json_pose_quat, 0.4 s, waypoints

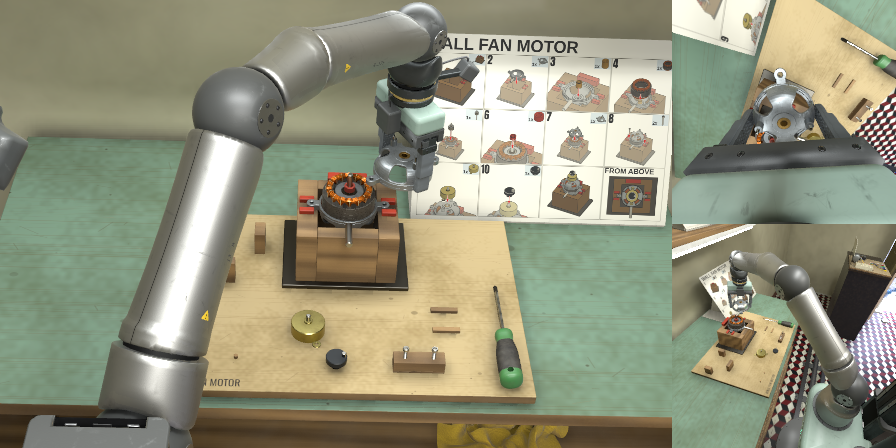R 586 -315 193, 0 0 -100, -88 -48 -1, 86. Base. Camera -701 -164 1191, 76 -3 -65, -1 -100 4
{"arm": {"position": [0.586, -0.315, 0.193], "rotation": [0.003, -0.861, 0.508, 0.000], "gripper": 0.086}, "base": [0.000, 0.000, 0.000]}

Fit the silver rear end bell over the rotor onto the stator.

{"arm": {"position": [0.579, -0.262, 0.212], "rotation": [0.003, -0.763, 0.647, 0.002], "gripper": 0.076}}
